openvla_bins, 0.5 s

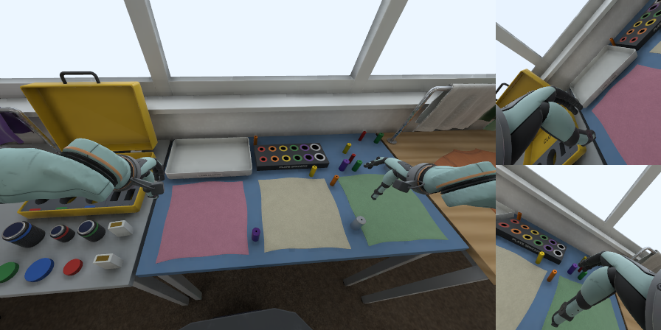R 343 42 517, -23 51 83, 18 -82 55, 81, tips 13 -10 103, 18 89 104, 3 90 105. L -222 52 457, -2 66 75, 9 75 -66, 41, tips 13 -13 104, 18 -66 105, 4 -66 105. Base. Head -8 38. Camera 552, 3 -66 -75

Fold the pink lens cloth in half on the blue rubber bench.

12 117 162 102 122 162 255 128 128 128 128 128 128 128 128 128 128 128 128 128 128 128 131 128 128 128 128 128 128 128 128 128 128 128 128 128 128
